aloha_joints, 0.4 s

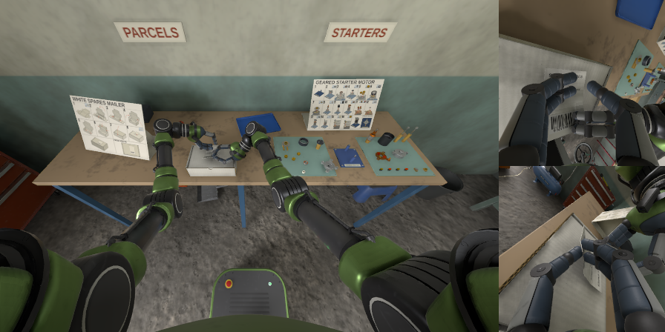R joints -17 46 47 44 -105 -43, 648 168 962, -1 95 -30, 62 24 75, 0, tips 0 -6 145, 12 7 146, -12 8 146. L joints 14 39 66 75 -92 102, 723 193 967, 18 -55 -82, 20 -80 57, 15, tips 0 16 145, 12 -15 146, -12 -15 146. Torso joints 592. Base. Head 0 53. Camera 110 2 1589, 60 0 -80, 0 -100 0
[0.250, 0.673, 1.147, 1.310, -1.610, 1.778, 0.12, 0.000, 0.016, 0.145, 0.012, -0.015, 0.146, -0.012, -0.015, 0.146, -0.304, 0.804, 0.826, 0.767, -1.829, -0.756, 0.00, 0.000, -0.006, 0.145, 0.012, 0.007, 0.146, -0.012, 0.008, 0.146, 0.592, 0.000, 0.000, 0.000, 0.000, 0.919]

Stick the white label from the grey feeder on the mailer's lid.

[0.248, 0.665, 1.143, 1.310, -1.605, 1.766, 0.12, 0.000, 0.017, 0.145, 0.012, -0.016, 0.146, -0.012, -0.016, 0.146, -0.311, 0.763, 0.903, 0.779, -1.818, -0.691, 0.00, 0.000, -0.003, 0.143, 0.012, 0.003, 0.144, -0.012, 0.005, 0.145, 0.591, 0.000, 0.000, 0.000, 0.000, 0.919]
